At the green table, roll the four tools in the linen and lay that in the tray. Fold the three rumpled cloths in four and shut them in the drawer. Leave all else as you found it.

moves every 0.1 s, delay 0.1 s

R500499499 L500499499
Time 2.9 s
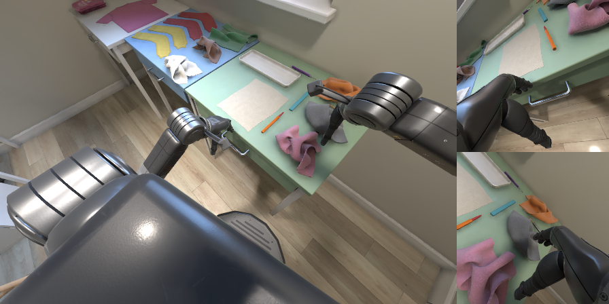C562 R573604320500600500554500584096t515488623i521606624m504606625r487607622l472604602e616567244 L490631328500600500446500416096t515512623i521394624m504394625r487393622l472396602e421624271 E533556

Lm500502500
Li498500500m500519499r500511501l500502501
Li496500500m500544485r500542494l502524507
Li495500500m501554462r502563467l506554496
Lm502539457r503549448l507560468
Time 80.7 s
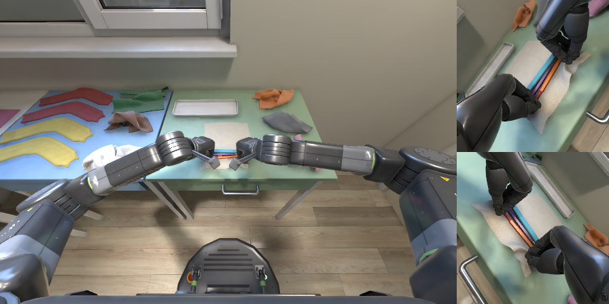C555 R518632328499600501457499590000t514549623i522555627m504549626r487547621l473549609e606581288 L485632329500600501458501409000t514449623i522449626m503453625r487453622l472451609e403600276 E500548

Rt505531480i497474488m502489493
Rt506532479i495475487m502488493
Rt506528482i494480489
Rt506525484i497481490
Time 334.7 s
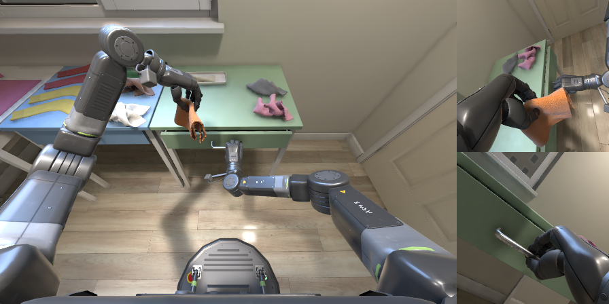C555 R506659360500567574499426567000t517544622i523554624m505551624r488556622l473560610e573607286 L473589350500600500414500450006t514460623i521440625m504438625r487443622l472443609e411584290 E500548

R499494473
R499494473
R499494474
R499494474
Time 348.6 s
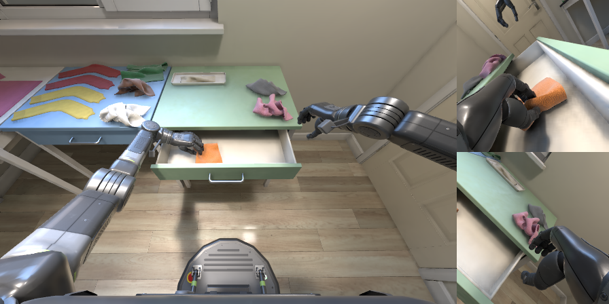C555 R571606345494598520474479594045t515517624i521577625m504577625r488578621l472580609e636559256 L466660356542591500409542500005t516459623i521439626m504439625r487444622l472443609e427603287 E500548

L494502500
L494503499
L495503499
L495503499
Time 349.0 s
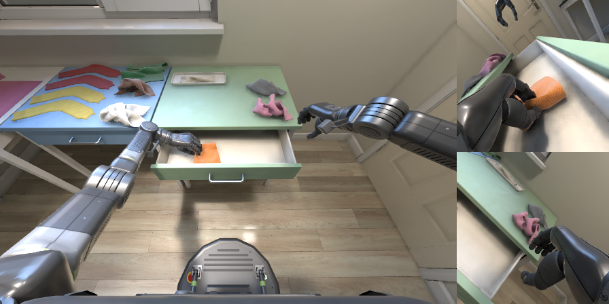C555 R571606345494598520474479594045t515517624i521577625m504577625r488578621l472580609e636559256 L464662356542591501409542500005t516459623i521439626m504439625r487444622l472443609e427602288 E500548

L495502499
hold
hold
hold
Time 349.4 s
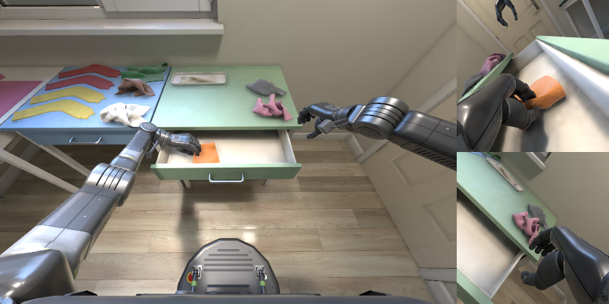C555 R571606345494598520474479594045t515517624i521577625m504577625r488578621l472580609e636559256 L463662356542591501409542500005t516459623i521439626m504439625r487444622l472443609e427601289 E500548

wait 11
L497500499499499501500
L495498499t500491496i500509497m501504498r500499500l500499500
L494497499t499503500i500502499m501500499r500494500l500494500
L494497499t499508502i500499500m500499500r500494500l500493500
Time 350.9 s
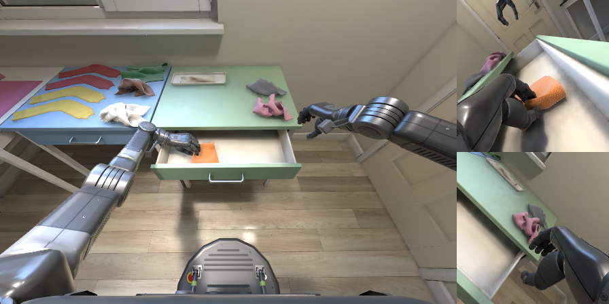C555 R571606345494598520474479594045t515517624i521577625m504577625r488578621l472580609e636559256 L462661356542591500409542499007t516461623i521439625m504438625r487442622l472441609e426601289 E500548

L494496499t499514502i500493500m500493501r500491500l500490500
L494495499t499509501i500497500m500497500r500496500l500496500
L495494499t499510500i500493500m500493500r500493500l500493500
L496494498t500501500i500499500m500499500r500498500l500498500
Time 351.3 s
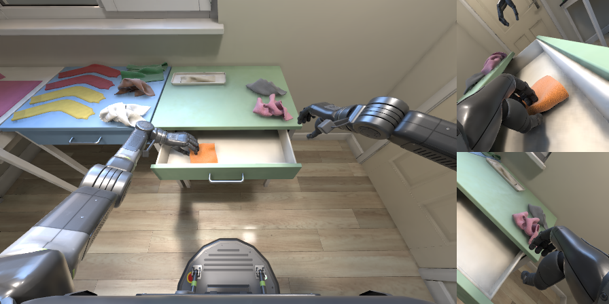C555 R571606345494598520474479594045t515517624i521577625m504577625r488578621l472580609e636559256 L460660356542591500409542499026t515474625i521433626m504433625r487434622l472432610e425601288 E500548

L496492499t500505500i500495500m500495500r500494500l500493500
L497489499t500501500i500499500m500499500r500497500l500497500
L499483499t500507500i500493500m500493500r500493500l500493500
L500478499t500507500i500493500m500493500r500493500l500493500e487502493
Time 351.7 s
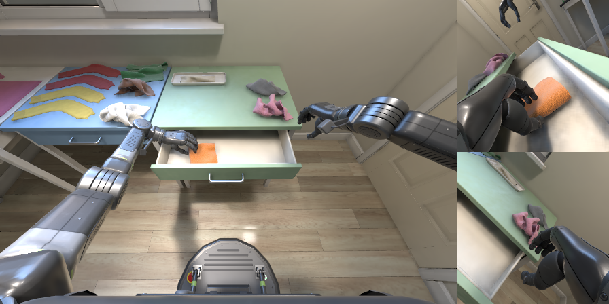C555 R571606345494598520474479594045t515517624i521577625m504577625r488578621l472580609e636559256 L459656356541591500409541499034t515478625i521429626m504428625r487428622l472426610e422603286 E500548

L501470499500499500500e484502491
L503465499500498502500
L504459499500496503500
L505457499500495504500
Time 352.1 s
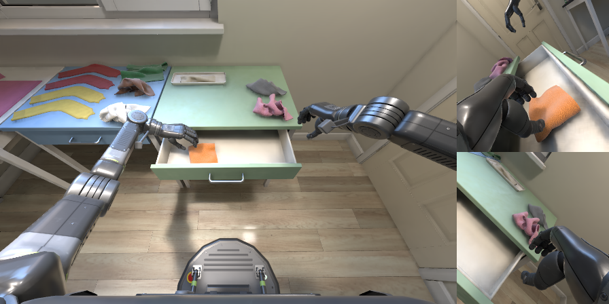C555 R571606345494598520474479594045t515517624i521577625m504577625r488578621l472580609e636559256 L460643356539592501408539497046t515484625i521423626m504423625r487422622l472420610e416603282 E500548

L506458499499494504500
L508462499500494504500
L506471499500495503500
L504481499500496501500
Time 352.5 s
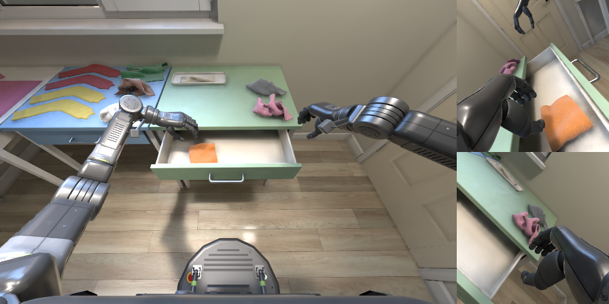C555 R571606345494598520474479594045t515517624i521577625m504577625r488578621l472580609e636559256 L463628356533594504406533489046t515484625i521423626m504423625r487422622l472420610e411602280 E500548

hold
hold
L499499499
hold
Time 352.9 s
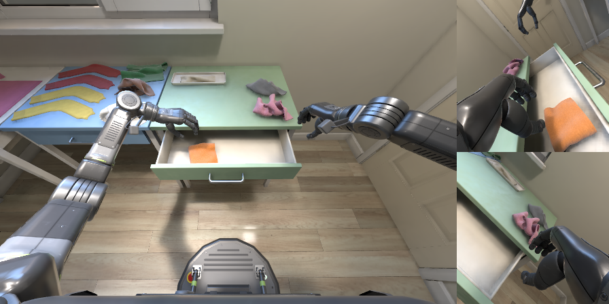C555 R571606345494598520474479594045t515517624i521577625m504577625r488578621l472580609e636559256 L463626356533594504407534487046t515484625i521423626m504423625r487422622l472420610e411602280 E500548

hold
B503499500
B512496500
B526493500
B539489500
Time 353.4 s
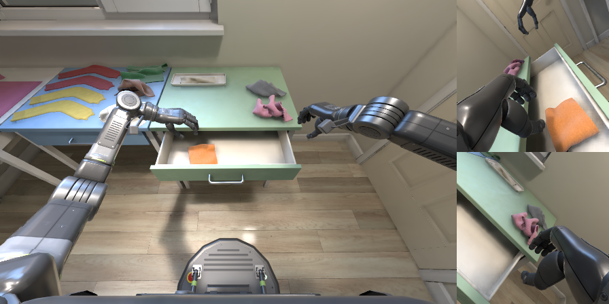C555 R571605346494598521474479594045t515517624i521577625m504577625r488578621l472580609e636559258 L463626357534594505407534487046t515484625i521423626m504423625r487422622l472420610e411603282 E500548

B550486500
B556484500
B558484500
B557484500
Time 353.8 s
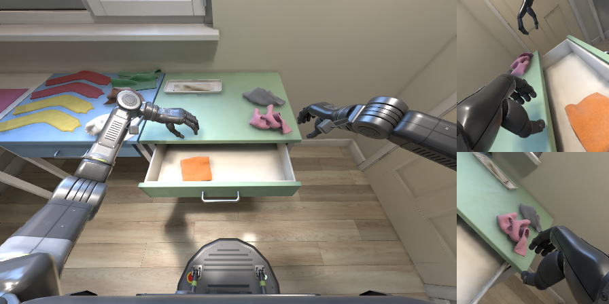C555 R571606345494598520474479594045t515517624i521577625m504577625r488578621l472580609e636559256 L463626356533594504407534487046t515484625i521423626m504423625r487422622l472420610e411602280 E500548

B551485500
B541488500
B529492501
B516496501
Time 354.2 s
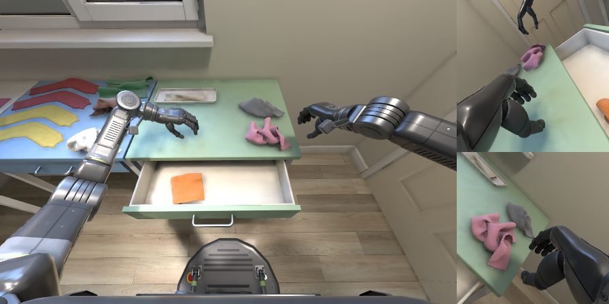C556 R571606344494598519474480594045t515517624i521577625m504577625r488578621l472580609e635558254 L463626355533594504407533487046t515484625i521423626m504423625r487422622l472420610e410602278 E500548

hold
hold
hold
hold
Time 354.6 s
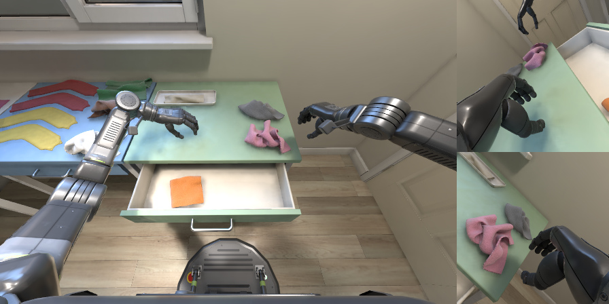C555 R571605345494598520474479594045t515517624i521577625m504577625r488578621l472580609e636559256 L463626356533594505407534487046t515484625i521423626m504423625r487422622l472420610e411602280 E500548

hold
hold
hold
hold
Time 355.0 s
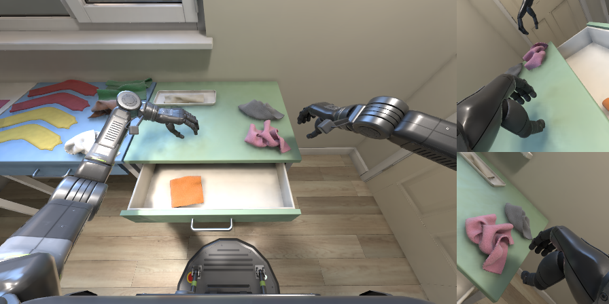C555 R571606345494598520474479594045t515517624i521577625m504577625r488578621l472580609e636559256 L463626356533594504407534487046t515484625i521423626m504423625r487422622l472420610e411602280 E500548

hold
hold
R500501499500498500500t500498500i500501500m500501500r500501500l500501500
R500503498500495500500t500497500i500503500m500502500r500502500l500502500
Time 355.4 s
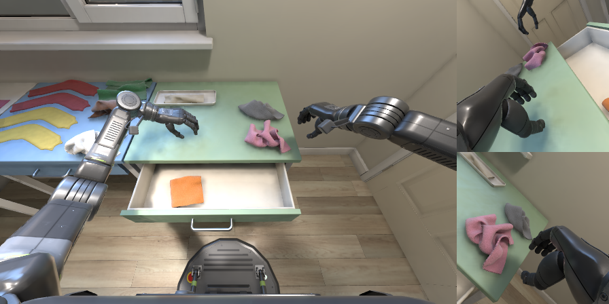C555 R571606345494598520473479594045t515517624i522577625m504577625r488578621l472580609e636559256 L463626356533594504407534487046t515484625i521423626m504423625r487422622l472420610e411602280 E500548

R501506496500493500500m500502500r500502500l500502500
R501508496501491500500t501498500m500502500r500502500l500502500
R502509496501490500500t501498500i499502500m500502500r500502500l500502500
R501509496500489500500t500498500m500502500r500502500l500502500
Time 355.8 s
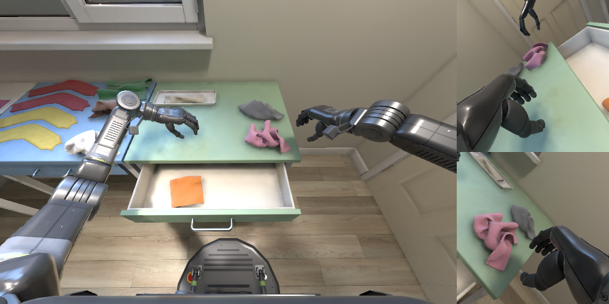C555 R571609344492598520462479590051t515514624i521580625m504580625r488580621l473582609e637559254 L463626356533594504407534487046t515484625i521423626m504423625r487422622l472420610e411602280 E500548

R501508496500490500500t500498500i500502500m500502500r500502500l500502500
R501508496501490500500t500498500i500502500m500502500r500502500l500502500
R501509495501490500500t500497500i500503500m500503500r500503500l500502500
R501509495500490500500
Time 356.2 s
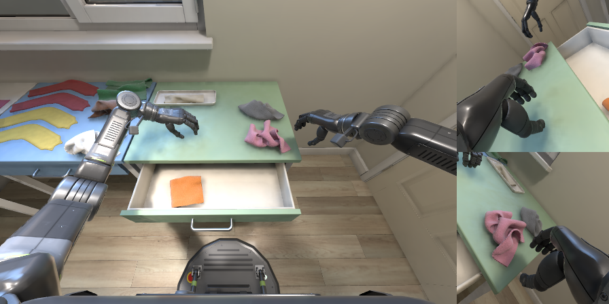C555 R572613342489598519449478583056t515511624i521582625m504583625r488583621l472585609e637559252 L463626356533594504407534487046t515484625i521423626m504423625r487422622l472420610e411602280 E500548

R501509496500490500500t500497500i500502500m500502500r500502500l500502500
R502508496500489500500i500502500m500502500r500502500l500502500
R501508496500489501500t500497500i500502500m500502500r500503500
R501508496500490500500i500502500m500502500l500502500
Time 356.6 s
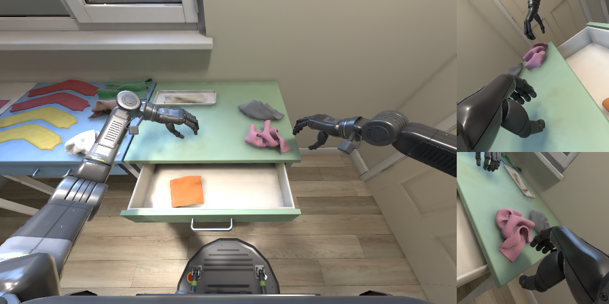C555 R572617341486598516437478575062t515508624i521585625m504585625r488586621l472588609e637560252 L463626356533594504407534487046t515484625i521423626m504423625r487422622l472420610e411602280 E500548

R500509496501490500500t500498500i500503500m500503500r500502500
R500509496501489500500t500498500r500502500l500502500
R500510496501489500500t500497500i500503500m500503500r500503500l500502499
R500512497500489500500
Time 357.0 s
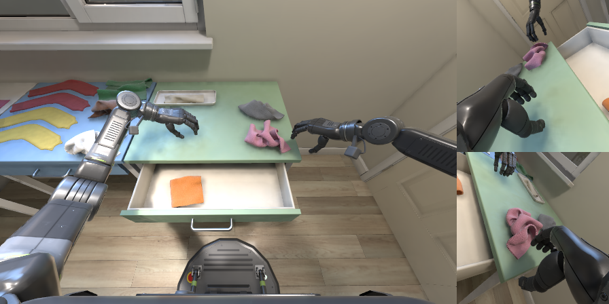C555 R573621340483597515427478565067t515506624i521588626m504588625r488589621l473589609e637562253 L463626356533594504407534487046t515484625i521423626m504423625r487422622l472420610e411602280 E500548

R498515498500490500500t500497500i500503500m500503500r500503500l500504499
R497517500500491500500
R496518501500492500500t500498500i500502500m500502500r500502500l499504498
R496515502500494500500t500498500i500502500m500502500r500502500l499502499
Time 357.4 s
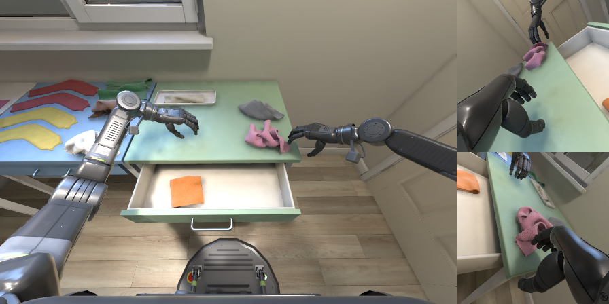C555 R572629340481597512420477555073t515503624i521591626m504591625r487592621l473592608e635566256 L463626356533594504407534487046t515484625i521423626m504423625r487422622l472420610e411602280 E500548

R497511501500496500500i500501500
R497507501500497500500l500501500
hold
R499500499
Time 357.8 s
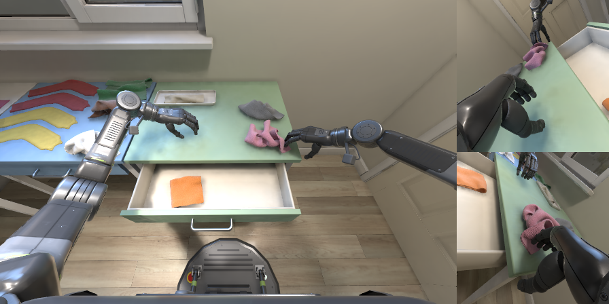C555 R571632340481597511417478551076t515502624i521592626m504592625r487593621l472594607e634568258 L463626356533594504407534487046t515484625i521423626m504423625r487422622l472420610e411602280 E500548

hold
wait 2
R498501500
R497504500501500500500
R497506500
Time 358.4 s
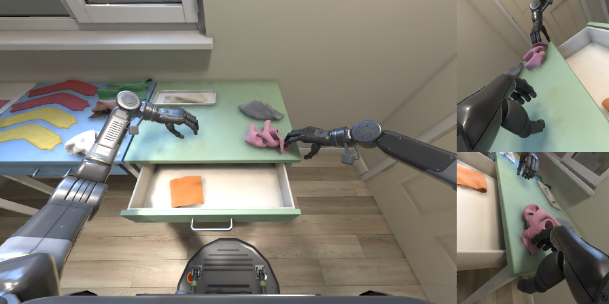C555 R570633340481597512417477551076t515502624i521592626m504592625r487593621l472594607e634569258 L463626356533594504407534487046t515484625i521423626m504423625r487422622l472420610e411602280 E500548

R498506500
R499505500
hold
hold
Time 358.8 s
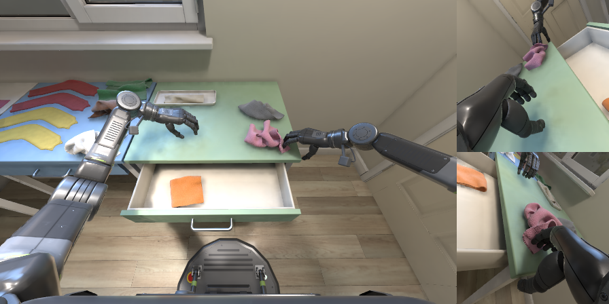C555 R570635341480597513417476551076t515502624i521592625m504593625r487593621l472594607e633570259 L463626356533594504407534487046t515484625i521423626m504423625r487422622l472420610e411602280 E500548

hold
R501502498t500501500i500499500m500499500r500499500l500499500
R502503497500500500500m500498501
R504503497501500502500t500502500m500499500r500495500l500497501
R505503496502500503500t500509500i500495500m500497500r500495500l500496502
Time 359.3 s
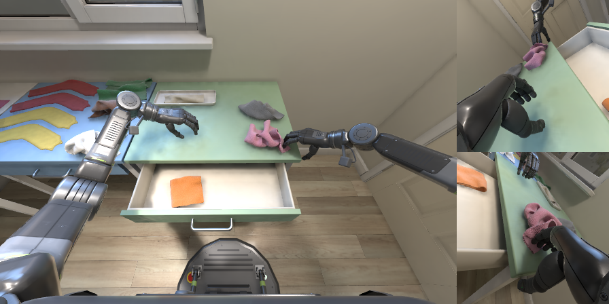C555 R570635341479597514417475551076t515502624i521593625m504593625r487592621l473593608e634570258 L463626356533594504407534487046t515484625i521423626m504423625r487422622l472420610e411602280 E500548

R506503496502500504500t500503500m500495500r500498500l500498501
R507503496503500504500t500506500m500497500r500497500l500497501
R507503496503500504500t500499500r500499500l500499500
R507504496503500505500t500501500r500498500l500498500
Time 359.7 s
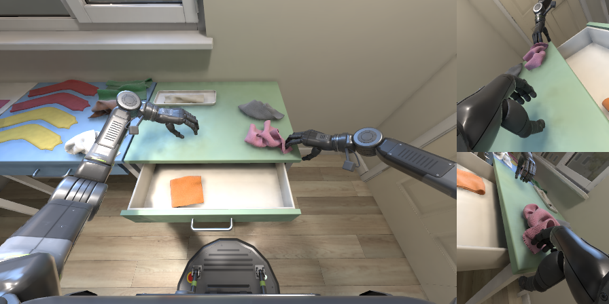C555 R572636340473595517419468549068t515508624i521590625m504592625r488587621l473589609e634572254 L463626356533594504407534487046t515484625i521423626m504423625r487422622l472420610e411602280 E500548

R507504496503500505500t500506500i500494500m500497500r500497500l500498500
R508503496503500505500t500501500i500497500r500499500l500499500
R508503495503500505500t500501500i500494500m500495500r500498500l500499500
R508503496503500505500i500494500m500495500l500499500
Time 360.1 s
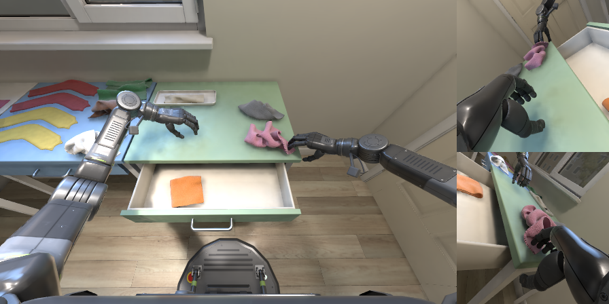C555 R575637339466591521422460548064t515511624i521589625m504590625r488585621l473587609e635575251 L463626356533594504407534487046t515484625i521423626m504423625r487422622l472420610e411602280 E500548

R507503496503500505500t500501500i500493500m500495500r500497500l500497500
R507502496503500505500m500495500
R507502496503500505500t500503500i500494500m500495500r500497500l500498500
R506502496503500504500m500495500
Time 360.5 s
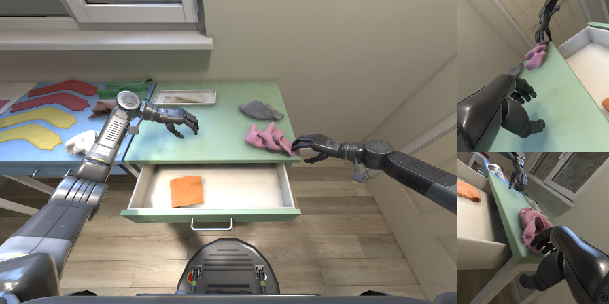C555 R577637338459587526426451546059t515511624i521585625m504586625r488582621l473584609e635577249 L463626356533594504407534487046t515484625i521423626m504423625r487422622l472420610e411602280 E500548

R505502497503500503500i500495500m500495500r500498500l500498500
R504502497502500503500t500501500m500495500
R503501497501500502500t500501500i500498500m500499500r500497500l499497500
Rt501508499i500495500m500498500r500497500
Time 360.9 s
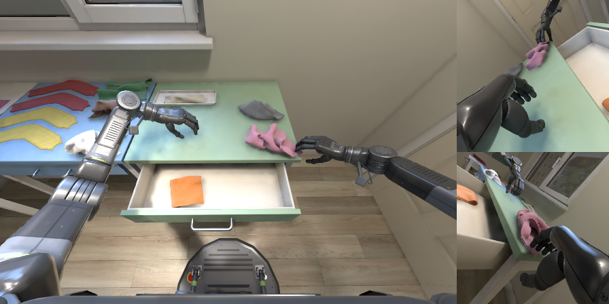C555 R579637337454584529428446544054t515514624i521582625m504583625r488580621l473582609e635579247 L463626356533594504407534487046t515484625i521423626m504423625r487422622l472420610e411602280 E500548

Rt501500500i500499500m500499500r500499500l499500500
R500501499t500507499i500495500m500497500r500498500l500498500
Rt499497500i500497500m500496500r500502500l500502500
Rm500495500
R500501499500500500500i500497500m500497500r500501500l500501500
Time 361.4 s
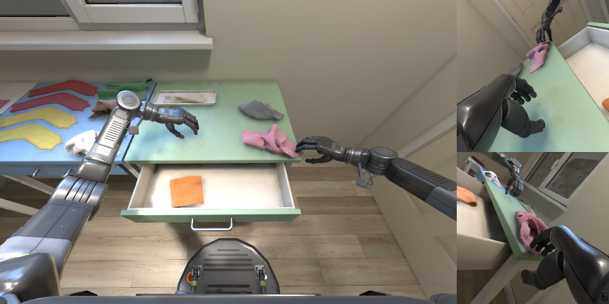C555 R579637337454584529429445544051t515516624i521581625m504582625r488579621l472581609e635579247 L463626356533594504407534487046t515484625i521423626m504423625r487422622l472420610e411602280 E500548

R499501499502500503500t500502500i500498500m500499500r500497500l500497500
R499501499503500506500t501509499i500496500m500498499r500497500e496514497
R500501499504500508500t500501500m500495500r500499500l500499500
R501502499505500508500t500503500m500498500r500498500l500498500
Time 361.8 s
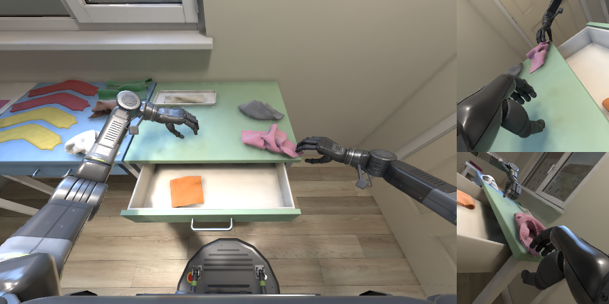C555 R579637337448579532433439542044t515521624i521579625m504580625r488577622l472579609e634583246 L463626356533594504407534487046t515484625i521423626m504423625r487422622l472420610e411602280 E500548

R502501499506500508500t500498501i500498500
R502501498505500508500t500502500i500495500m500495500r500496500l500496500
R501501499505500507500t500501500m500495500
R499500500504500506500t500504500i500495500m500495500r500495500l500495500
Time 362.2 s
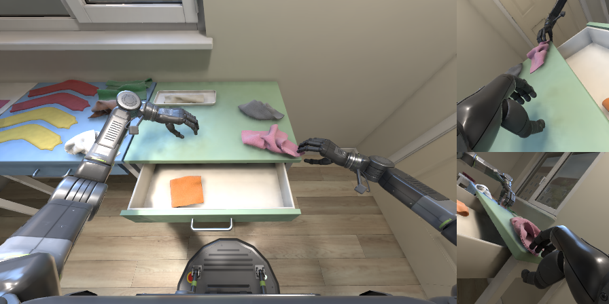C555 R579638337439570537440429537041t515520624i521576625m504576625r488573622l472575609e631591243 L463626356533594504407534487046t515484625i521423626m504423625r487422622l472420610e411602280 E500548

R498499500502500504500i500495500m500495500l500497500e492515497
R497497500t500503500m500495500r500495500l500495500
R497497500t500503500i500495500m500495500
R497497501t500503500i500495500m500494500r500495500l500495500e498504499
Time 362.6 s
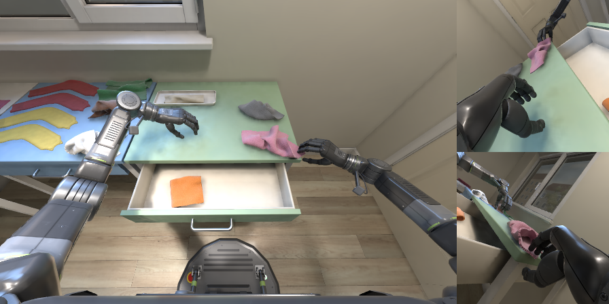C555 R579637338437567539443426535033t515524624i521572625m504572626r488568622l472570609e629595243 L463626356533594504407534487046t515484625i521423626m504423625r487422622l472420610e411602280 E500548

R497497501t500503500i500495500m500494500e497506498
R497497500t500503500i500495500m500494499r500495500l500495500e497506498
R498496500t500504500i500495500m500494499e498503499
R498496500i500495500m500494500r500495500l500495500e498503499
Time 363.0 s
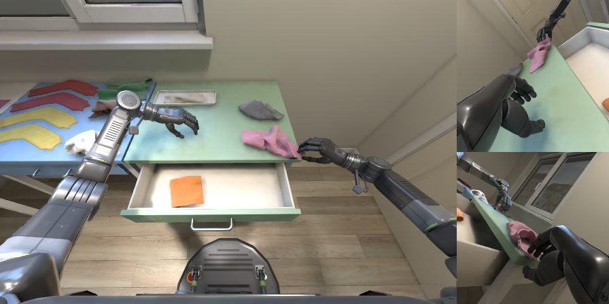C555 R578636338437567539443426535023t516528624i521566626m504566625r488563622l472565609e628597242 L463626356533594504407534487046t515484625i521423626m504423625r487422622l472420610e411602280 E500548

R498495500t499504500i500494500m500495500e498503499
R497494501t499504500i500494500m500494500r500495500l500495500e498503499
R498493501t500504500i500494499m500494499e499503499
R498493500t500504500i500493499m500494499r500495500l500495500e499503499
